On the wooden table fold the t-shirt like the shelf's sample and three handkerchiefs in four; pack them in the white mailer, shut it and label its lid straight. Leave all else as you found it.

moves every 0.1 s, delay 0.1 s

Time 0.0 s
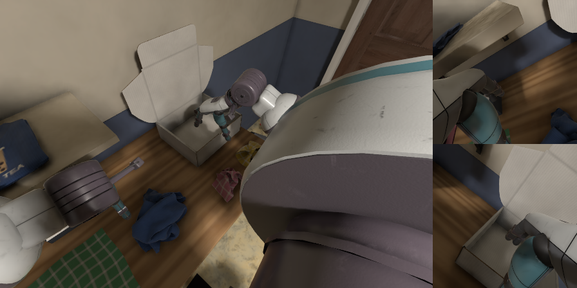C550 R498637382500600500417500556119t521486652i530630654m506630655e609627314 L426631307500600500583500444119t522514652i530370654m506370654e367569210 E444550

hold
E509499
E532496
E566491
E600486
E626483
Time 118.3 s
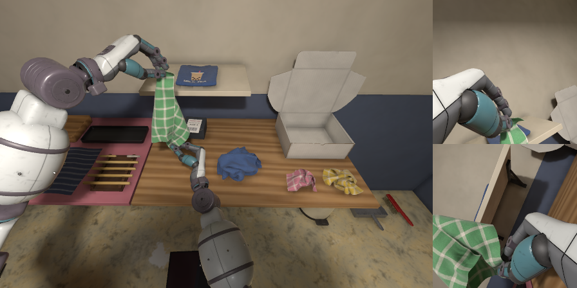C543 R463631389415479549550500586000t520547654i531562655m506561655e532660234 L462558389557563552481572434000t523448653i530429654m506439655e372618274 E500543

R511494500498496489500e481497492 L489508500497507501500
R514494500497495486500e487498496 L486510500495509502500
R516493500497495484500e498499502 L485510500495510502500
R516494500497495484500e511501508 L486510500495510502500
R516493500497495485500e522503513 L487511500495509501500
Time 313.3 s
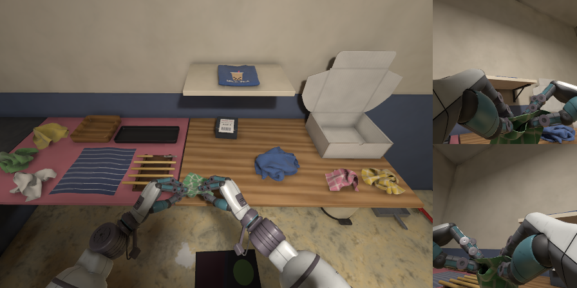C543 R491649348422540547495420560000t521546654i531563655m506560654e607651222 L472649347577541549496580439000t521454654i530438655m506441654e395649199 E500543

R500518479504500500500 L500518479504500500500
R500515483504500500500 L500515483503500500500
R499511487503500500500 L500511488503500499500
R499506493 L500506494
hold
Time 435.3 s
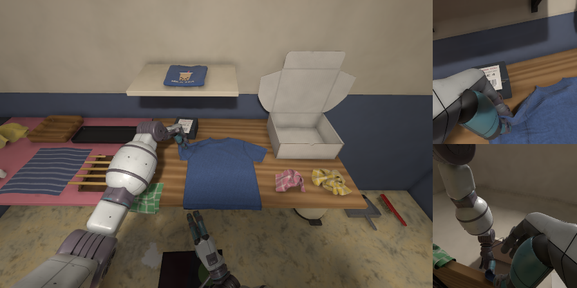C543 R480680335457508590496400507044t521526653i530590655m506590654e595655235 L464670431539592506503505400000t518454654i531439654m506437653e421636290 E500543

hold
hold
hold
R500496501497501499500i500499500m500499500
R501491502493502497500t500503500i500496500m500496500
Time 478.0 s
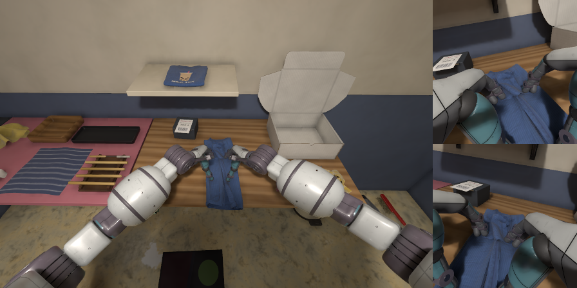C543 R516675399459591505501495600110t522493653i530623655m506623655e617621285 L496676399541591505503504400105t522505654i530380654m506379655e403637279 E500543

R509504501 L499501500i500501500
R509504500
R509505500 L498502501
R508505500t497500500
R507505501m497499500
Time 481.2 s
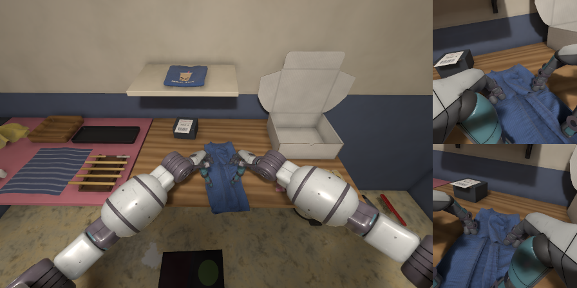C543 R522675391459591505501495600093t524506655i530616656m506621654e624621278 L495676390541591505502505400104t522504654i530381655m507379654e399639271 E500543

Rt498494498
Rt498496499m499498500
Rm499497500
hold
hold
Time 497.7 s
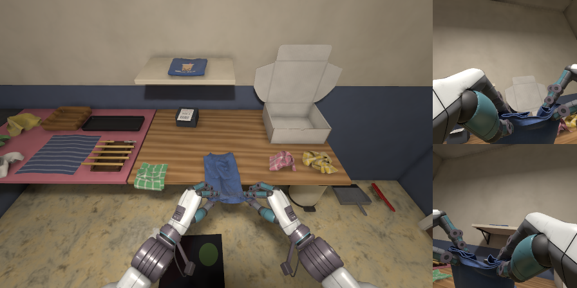C543 R530645342437547561497419559000t521546655i530565656m505564654e620640196 L500645342562548562497581441000t522457654i530437655m505437655e404653199 E500543

hold
hold
hold
hold
hold
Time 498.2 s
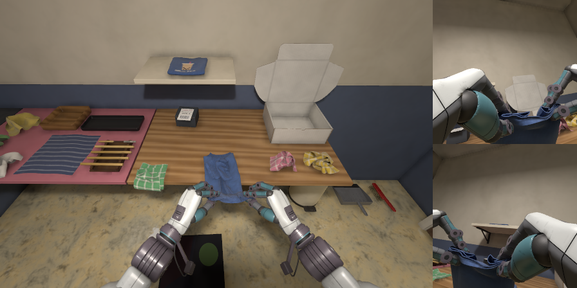C543 R530645342436547561497420559000t521546655i530565656m505564654e621640195 L500645341562548562497581441000t522457654i530437655m505437655e403652198 E500543

hold
hold
hold
hold
R496495499498500500500 L496495498498500500500
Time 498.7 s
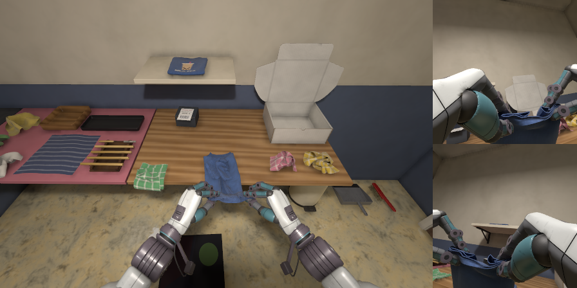C543 R530645341436547561497420560000t521546655i530565656m505564654e621640195 L500645341562548562497580441000t522457654i530437655m505437655e403652198 E500543

R492490498496500500500 L492489496496500500500
R488484499494500499500 L487484497493500500500
R486483502491500499500 L485482500491499500500
R488484512490500500500 L488484510491499500500
R493489522490500500500 L493489520491500500500
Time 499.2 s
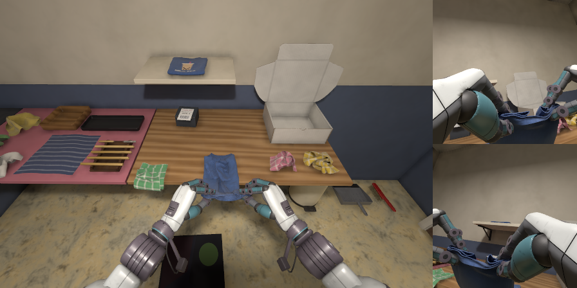C543 R525639342437554555497426568000t521546655i530565656m505564654e627638204 L495639341562554557497574432000t522457654i530437655m505437655e395649202 E500543

R497493530491500500500 L496493530490500500500
R498495533491500499500 L497495534490500500500
R499497533490500499500 L498497533490500500500
R499498532490500500500 L498497531490500500500
R499501530489500500500 L498500529489500500500
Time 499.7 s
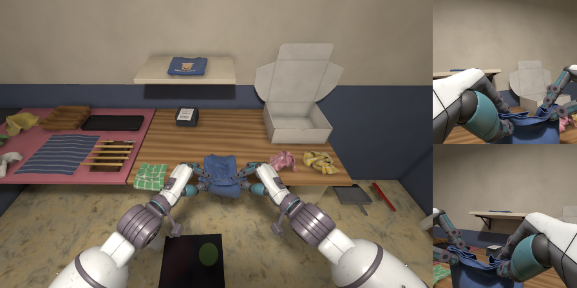C543 R523637355437562547496438578000t521546655i530565656m505564654e633634224 L493637354562562547497562422000t522457654i530437655m505437655e390648219 E500543

R499504528487500499500 L498502528488499500500
R500505526487500499500e512478545 L498505527487499500500
R500505526487500499500 L499506526487500501500
R500506526487500499500 L499506526487500501500e495489539
R499506525487500499500 L499506526487499501500e498489538
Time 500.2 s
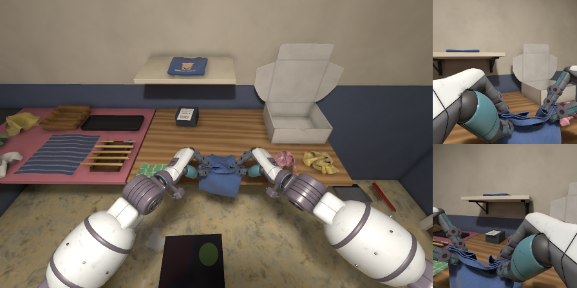C543 R522639370437572530496459591000t521546655i530565656m505564654e638622251 L493639369562572531497541409000t522457654i530437655m505437655e388644244 E500543

R500507525487500499500 L499507525487499501500e501490535
R500507524487500499500 L499507524487500500500
R500507523487501498500 L499507523487500501500
R499509522487501498500 L499509522487500501500
R499510521487500498500 L499509520487500502500
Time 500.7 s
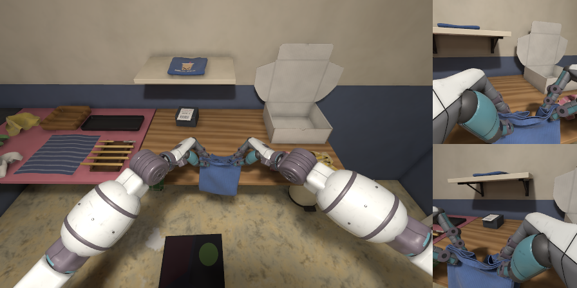C543 R522644382439578513496481598000t521546655i530565656m505564654e636615269 L492644381561578513497519402000t522457654i530437655m505437655e390638262 E500543

R500510520487500498500 L499510519487500502500
R500510519487500497500 L499510520487499502500
R499511519487500497500 L500511520487499502500
R499510520488500498500 L499510519488500502500
R499511520488500498500 L499510519488500502500
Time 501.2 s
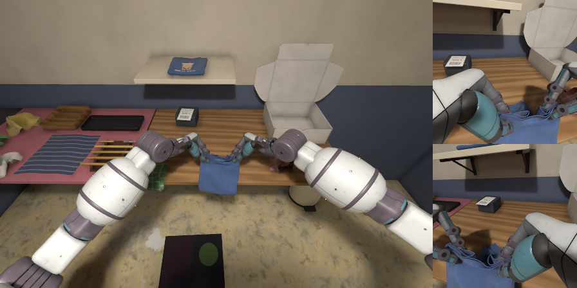C543 R521649392442581493496505600000t520546655i530565656m505564654e629612283 L492649391558581494498495400000t522457654i530437655m505437655e395634277 E500543

R500511519487500498500 L499511519487500502500
R499511518487500497500 L500511519487500502500
R500512517487500497500 L499512518487500502500
R499512516488500497500 L500513516487500502500
R499512516488500497500 L499512515488500502500
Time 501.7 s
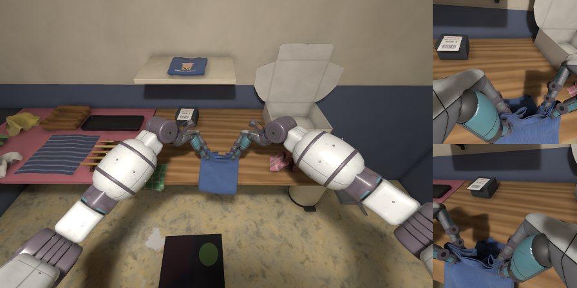C543 R521656400444579474496529596000t520546655i530565656m505564654e618609296 L492656399556579475498471404000t522457654i530437655m505437655e403628291 E500543

R499512516488500497500e477491525 L500511515488501502500
R500510513490500498500 L499510512490501502500
R500507509493499499500 L500508509493500502500
R500504504
R500500501499500499500 L500499501499500500500
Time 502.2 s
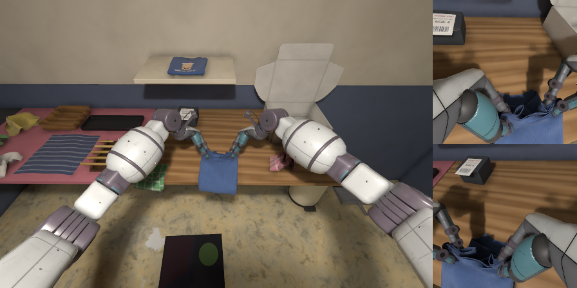C543 R520661406447574460496545589000t520547655i530565656m505564654e609606304 L492661405553575461498455411000t522457654i530437655m505438655e410623299 E500543

L500499499500500500500
hold
R500501500
hold
hold
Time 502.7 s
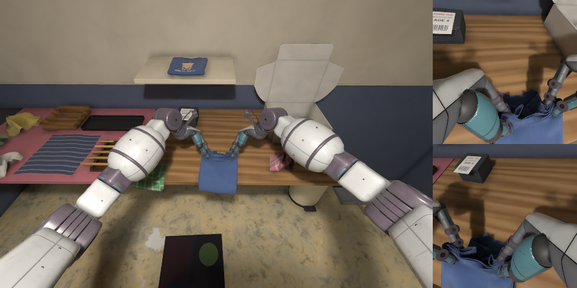C543 R521661406447575460496546589000t520547655i530565656m505564654e609606305 L492660405553575461498455411000t522457654i530437655m505438655e410623300 E500543

hold
hold
hold
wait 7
R500502502498500500500 L500502503498500500500
R500504504496500500500 L500504505496500500500
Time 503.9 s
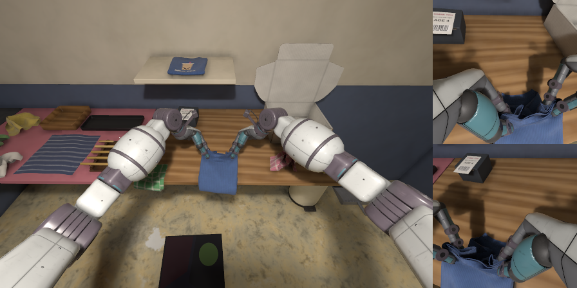C543 R521661407447574459497546589000t520546655i530565656m505564654e609606305 L492661405553575460498454411000t522457654i530437655m505438655e411623300 E500543

R500507507494500500500 L500507509494500500500
R501510510493500499500 L499510511493500500500
R501511511492500499500 L500510512492500501500
R500510510492500499500 L500510512491500501500
R501509510492500499500 L500509512491500501500
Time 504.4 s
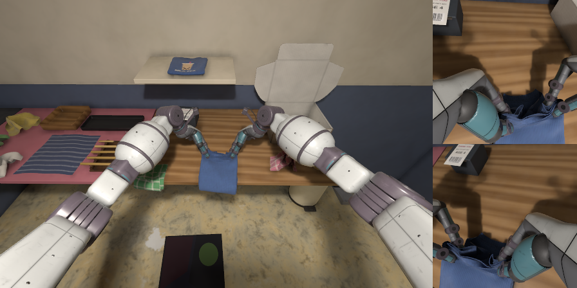C543 R521665410447569451497556583000t520547655i530565656m505564654e602605310 L492665409553570452498444417000t522457654i530437655m505438655e416619306 E500543

R501509509492500499500 L500510511492500501500
R500509507494500499500 L501509509494500500500
R500505506496500499500 L500506507496500500500
hold
R500500501
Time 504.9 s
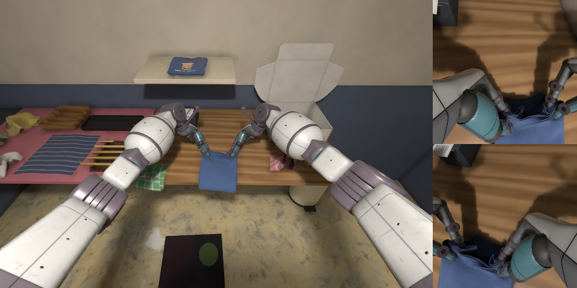C543 R521668414448564443497565576000t520547655i530565656m505564654e590602317 L492668414553563443498434425000t522457654i530437655m505438654e426612315 E500543

hold
hold
hold
R500500500499500500500
Lt501482495
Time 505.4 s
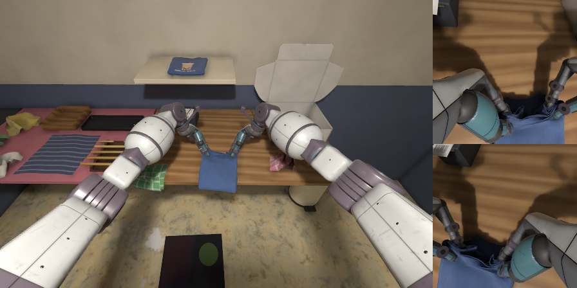C543 R521668414448564443497566576000t520547655i530565656m505564654e590602317 L492668414553564444498434424000t522457654i530437655m505438654e426612315 E500543

R500499500t502513495i499493497m501500499 L500500500499501500500t501488496i499506498m501500499
R500498500499499500500t502500498i499506500m500509500 L500499500t500499498i500489501m501490500
Rt501491498i499514500m500514500 L500498500t500506499i500486500m501486500
R500499500t501489499i500513499m500514500 Lt500508500i500486500m500485500
R501499500t501489500i500512498 L499499500i500489498m500490500
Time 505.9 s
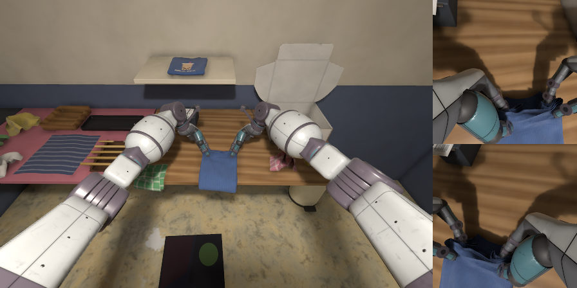C543 R521668414449563442497566575015t521541653i530575655m506577654e589601318 L491668414552563443498434425015t522460653i530425655m506425654e427611315 E500543

R502498501t500495500i500504499m500503500 L499498501i500496499m500496500
R504497502t500499500 L497497503t500501500
R505498503 L495497503
R508498505 L492498504
R509498506 L490497505
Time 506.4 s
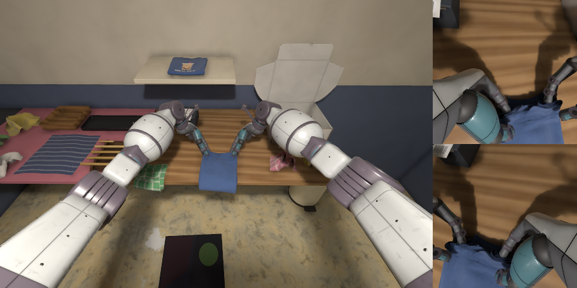C543 R523667415449563442497566575023t521536653i530580654m506580654e589600319 L489667415552563443498434425022t522463653i530421654m506421654e426610316 E500543

R512497506 L488497506
R513496506 L486497506
R515495506 L485496506
R515494506 L485493506
R515491505 L485490505
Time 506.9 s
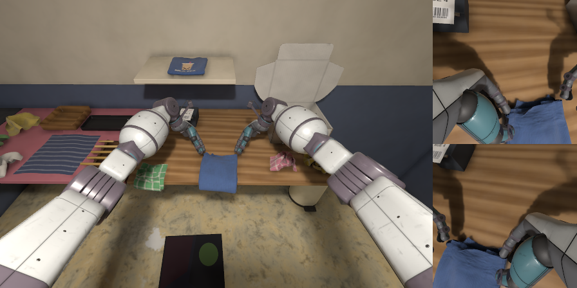C543 R530665418449563442497566575023t521536653i530580654m506580654e589597320 L482665418552563443498434425022t522463653i530421654m506421654e425606318 E500543

R514487504 L486487504
R513481503 L488481502
R510478501e513489501 L490478500
R505484500 L494484500
R502493500
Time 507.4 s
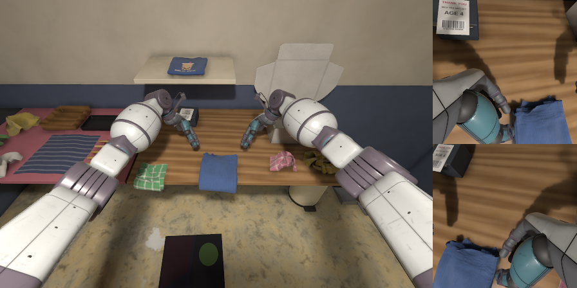C543 R536656420449563442497566575023t521536653i530580654m506580654e594593321 L476656420552563443498434425022t522463653i530421654m506421654e420604319 E500543

hold
hold
hold
hold
L500499499
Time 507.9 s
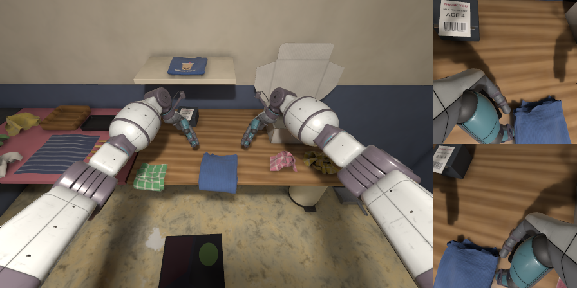C543 R536656419449563442497566575023t521536653i530580654m506580654e594593321 L476656419552563443498434425022t522463653i530421654m506421654e421604318 E500543

hold
R500501500
hold
hold
hold
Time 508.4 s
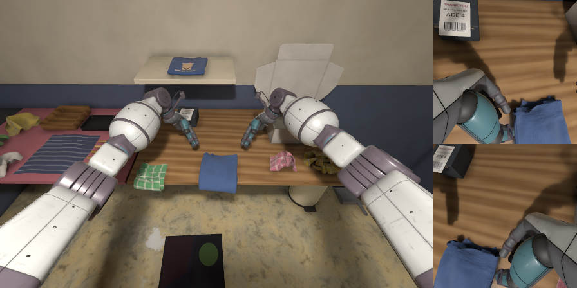C543 R536656419449563442497566575023t521536653i530580654m506580654e594593321 L476656419552563443498434425022t522463653i530421654m506421654e420604318 E500543

R500498496504500501500t500496500i500505500m500505500 L500498496504500500500t500504500i500496500m500496500
R499496492508501501500t500492500i500508500m500508500 L500496491508500499500t500507500i500493500m500493500e478516482
R499494485512501502500t500489500i500511500m500511500 L500494484512499499500t500510500i500490500m500490500
R498489481516501502500t500488500i500511500m500511500 L501489480516499498500t500511500i500489500m500489500
R498490477518501503500t500488500i500511500m500511500 L501490477518499498500t500512500i500489500m500489500
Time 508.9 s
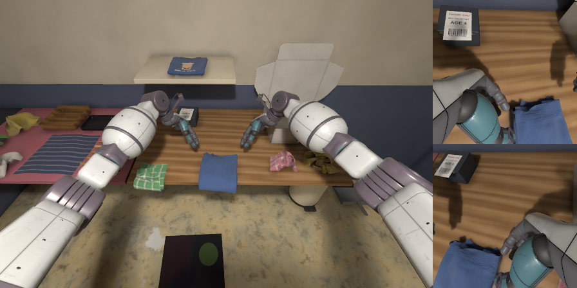C543 R535654415447571453496553585044t521526653i530590654m506590654e608599311 L477654414553571454498447415041t522473653i530411654m506411654e409613308 E500543

R497491477518501503500t500488500i500511500m500511500 L502491477518499498500t500512500i500489500m500488500
R497492478518501503500t500488500i500511500m500511500 L502492478518499497500t500512500i500489500m500488500
R497492478518501503500t500488500i500512500m500512500 L502493477517499497500t500512500i500488500m500488500
R497494476518501503500t500490500i500510500m500510500 L501494476517499497500t500511500i500489500m500490500
R497493475518500503500i500506500 L502493475518500498500
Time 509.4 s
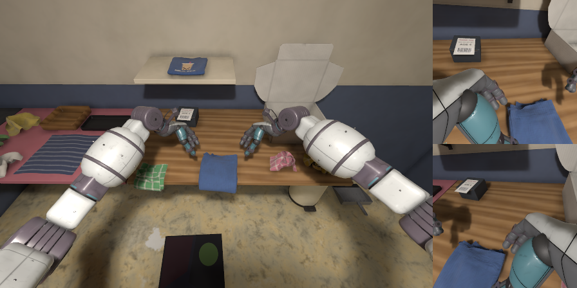C543 R534650404444580480497522598079t521509653i530608654m506608654e627606291 L478650403556580480498478403077t521490653i530393654m506393654e395626287 E500543

R497494474517500503500 L501494474518500498500
R497495474517500503500 L501495474518500498500
R497497474518500503500e521508464 L502497474518501497500e483514458
R497498474518499503500 L502497475518501498500
R497498474518499503500 L502498475518500498500
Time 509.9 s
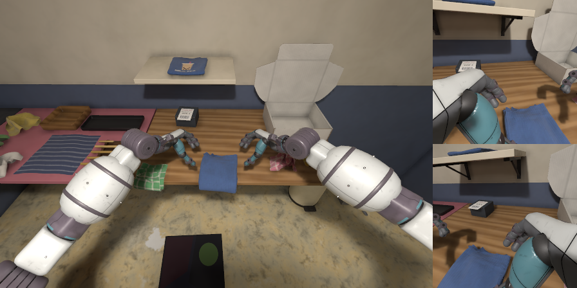C543 R532647392441580506496489599084t521506653i530610654m506610654e638610272 L479647391559580507497511401084t521494653i530390654m506390654e386634266 E500543

R496500474518500503500 L501500474518500498500
R497503474518500503500 L501502474518501498500
R496505475518500502500 L502504475518501498500
R496507476518499502500 L502508476518501498500
R496510476518499502500 L502510477518501499500
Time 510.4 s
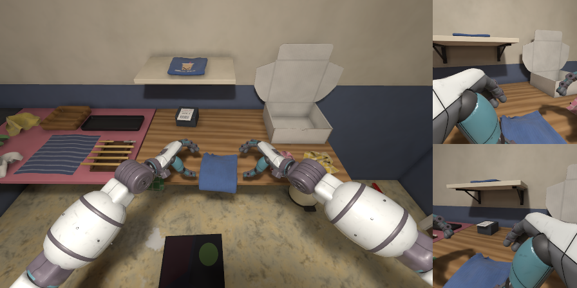C543 R530647381438573529496461592084t521506653i530610654m506610654e640619255 L480647380561573529497539408084t521494653i530390654m506390654e383640248 E500543

R498512477518500501500 L502512477518501499500
R497514477518500501500 L503513477519501499500
R497515478519500501500 L502514478519500499500
R497516480519500502500 L502516480518500499500
R498519481518500502500 L502518482518501499500
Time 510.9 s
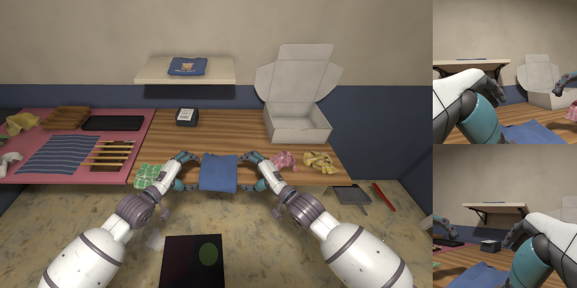C543 R528652368436557552496430572084t521506653i530610654m506610654e627639227 L481652368563557553497569428084t521494653i530390654m506390654e386646224 E500543

R497520483518499501500 L502520484518501499500
R496522486518500501500 L502521486518501500500
R496523488518500501500 L503523489518500500500
R496525490518500500500 L504524492518500500500
R496526493518500500500 L504526495518500500500
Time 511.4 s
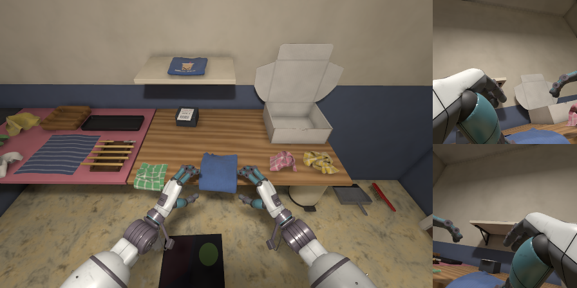C543 R527661362435536567496411545084t521506653i530610654m506610654e611649214 L483661362563537568497589455084t521494653i530390654m506390654e391648217 E500543

R494528496518500501500e463518500 L504527499518500500500
R494528500518500501500 L504529502518501500500
R493528504518500500500 L505528508518501500500
R493528508517500500500 L506527512517500500500
R493524508514500500500 L507524512514500500500
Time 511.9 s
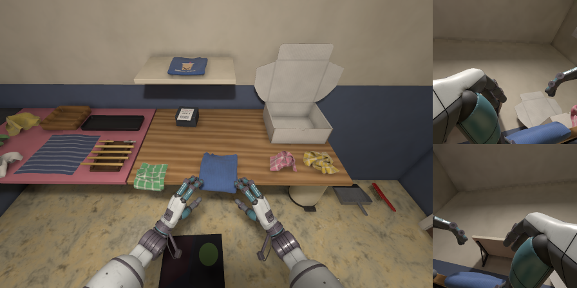C543 R524674362435512575497401513084t521506653i530610654m506610654e593657220 L485674364563512576497599487084t521494653i530390654m506390654e403654227 E500543

R495518508510500500500 L505518510510500501500
R497509505505500500500 L503508506505500501500
L500503502
hold
hold
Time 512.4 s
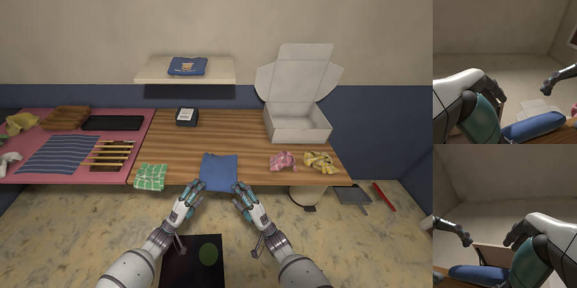C543 R522678364435504576498400504084t521506653i530610654m506610654e587658226 L486679366563505577497600496084t521494653i530390654m506390654e408655234 E500543

hold
hold
R500500501
R500500501 L500501501
hold
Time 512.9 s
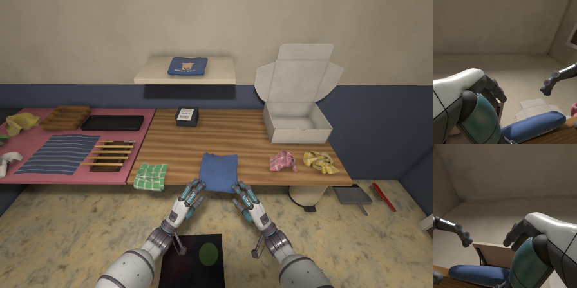C543 R522679364435505576498400504084t521506653i530610654m506610654e587658226 L486679366563505577497600496084t521494653i530390654m506390654e408655233 E500543

R500501501
hold
hold
R499500504 L501500504
R498500509 L502500509
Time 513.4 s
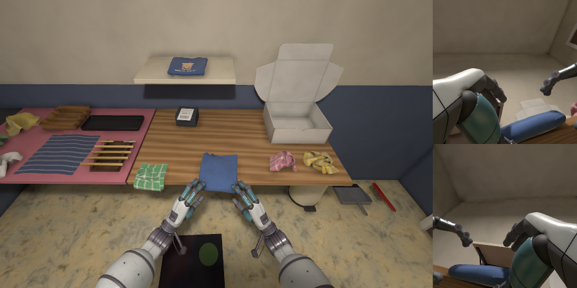C543 R522679365435505576498400504084t521506653i530610654m506610654e587658227 L486679367563505577497600496084t521494653i530390654m506390654e409655234 E500543

R497501515500500499500 L503500516
R496502519 L504501520
R496501522 L505501522500501500500
R495502522 L504502522
R496502522 L503501522500500500500
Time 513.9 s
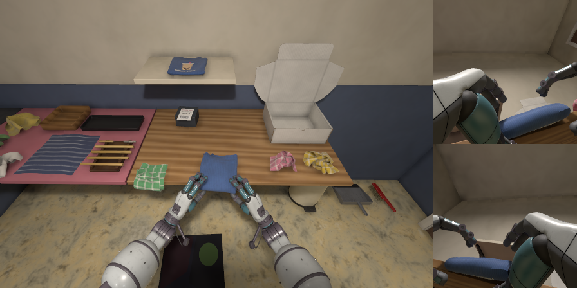C543 R520679374435505576497400504084t521506653i530610654m506610654e584658237 L488679377564505577497600496084t521494653i530390654m506390654e413655244 E500543

R497503521 L503502521
R499506517500500499500 L502506517
R499510512 L501510513
R499512507 L501512507
R499510503 L500510503
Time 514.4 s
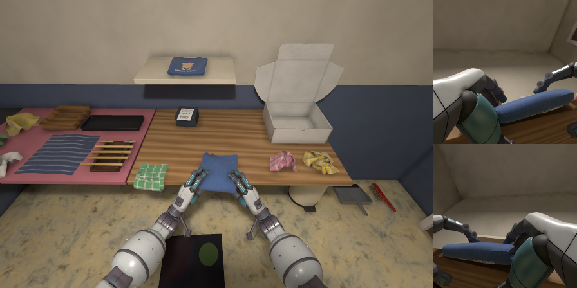C543 R519683382435505576496400503084t521506653i530610654m506610654e580657247 L489683385564505577497600497084t521494653i530390654m506390654e418654253 E500543

L499507500
hold
R501499500
hold
hold
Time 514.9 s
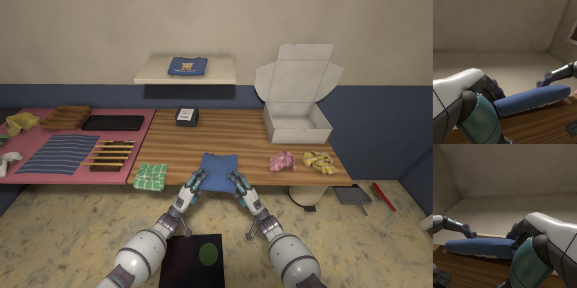C543 R519685382435505576496400504084t521506653i530610654m506610654e579657247 L489685385564505577497600496084t521494653i530390654m506390654e419654254 E500543

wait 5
R499501499 L500501500
R499502499
R500502500 L500501500
R501502501 L500501500
R500502500 L500502500
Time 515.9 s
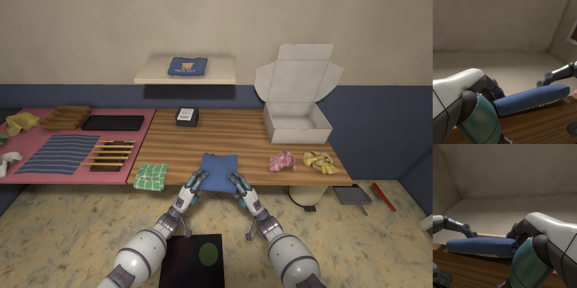C543 R519685382435505576496400504084t521506653i530610654m506610654e579657248 L489685385564505577497600496084t521494653i530390654m506390654e419654254 E500543

R500502500
R500502500 L500501500
R500502500 L500501500
R500503500 L500502500
hold
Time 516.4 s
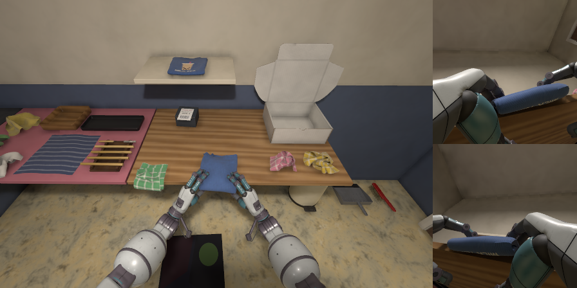C543 R519687382435505576496400504084t521506653i530610654m506610654e578657248 L489686385564505577497600496084t521494653i530390654m506390654e420654254 E500543

hold
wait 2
R500501499 L500501500
R500503499 L500503500
R500504500 L500503500
R500504501 L500503500
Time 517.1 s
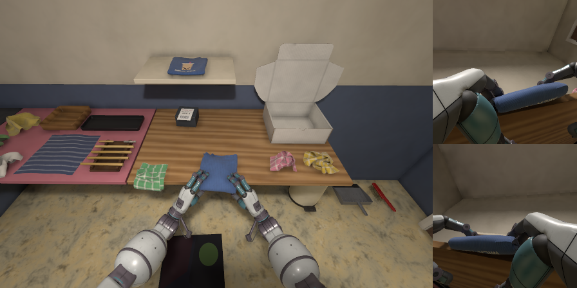C543 R519688382435505576496400504084t521506653i530610654m506610654e578657249 L489687385564505577497600496084t521494653i530390654m506390654e420654255 E500543

R500504500 L500503500
R500504499 L500504500
R500502500
R500502500 L500502500
R500502500
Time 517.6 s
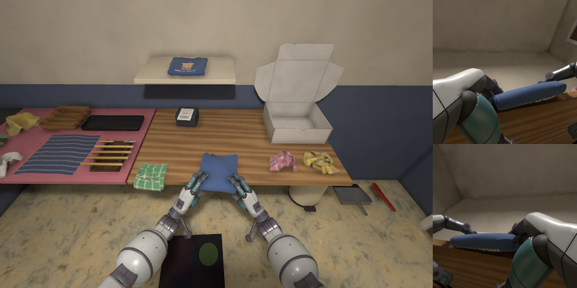C543 R519689382435505576496400504085t521506653i530611654m506611654e577657250 L489688385564505577497600496084t521494653i530390654m506390654e421654256 E500543

R500502500
L500501500
Ri500498500m501499500
R500501500i500497501m501498501
hold
hold
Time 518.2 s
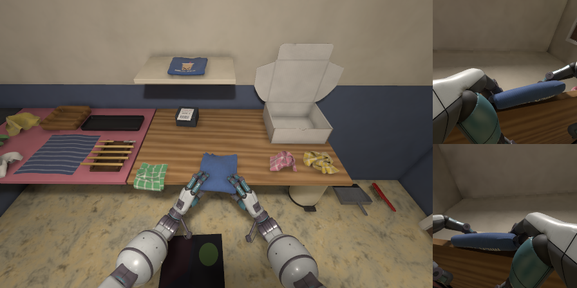C543 R519690382435505576496400504085t521505653i530611655m506611655e577657250 L489689385564505577497600496084t521494653i530389655m506390654e421654256 E500543

Li500501501
Ri500497500
R500501500500500501500m499498500 L500501499
R500501498i500496499 L500502497500500499500
R499501497m499498499 L500502495
R500501496 L500501494
R500501496 L500500494i500502499
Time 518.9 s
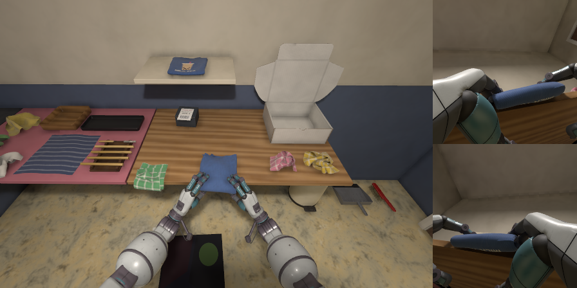C543 R519690381435505576497400504084t521505653i530610654m505610654e577657249 L489689383564505577497600496084t521494653i530389655m506390654e421655254 E500543

R500501495i500497501 L500500494
R500501495 L500500495
R500501496m501499500 L500500494
R500500496 L500500494
R500500496 L500501494i499500500
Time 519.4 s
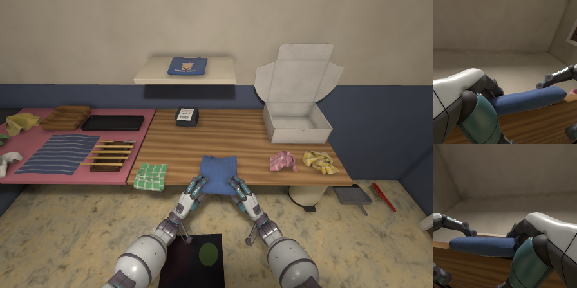C543 R519690379435505576497400504085t521505653i530610655m506611654e578658247 L489689380564505577497600496084t521494653i530391654m506390654e420655251 E500543

R500500495 L500500494
R501500495m500498500 L500499494
R501500495 L500499494
R500500496 L500500494
R500500496 L500500493i501500500
